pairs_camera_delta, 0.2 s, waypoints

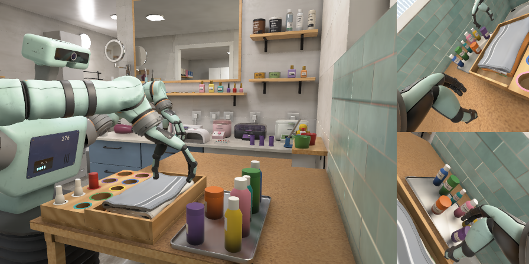R -57 98 610, 0 99 13, 99 2 -15, 64, tips 13 1 104, 18 77 105, 3 78 105. L -93 30 977, 0 99 13, -79 -8 61, 42, tips 13 -12 105, 18 -66 106, 4 -67 105. Base. Camera 307, 0 -99 -14

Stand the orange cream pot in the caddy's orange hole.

R: position x=+23 y=-1 z=+30 rotation rx=+0.0 ry=-1.9 rz=-0.7 grip=+1 thumb thumb_x=+0 thumb_y=+0 thumb_z=+0 index index_x=+0 index_y=+0 index_z=+0 middle middle_x=+0 middle_y=+0 middle_z=+0 | L: position x=+34 y=-6 z=+27 rotation rx=+0.0 ry=-2.4 rz=-0.8 thumb thumb_x=+0 thumb_y=+1 thumb_z=+0 index index_x=+0 index_y=+1 index_z=+0 middle middle_x=+0 middle_y=+0 middle_z=+0 | base forward=+0 left=+0 turn_left=+0.0
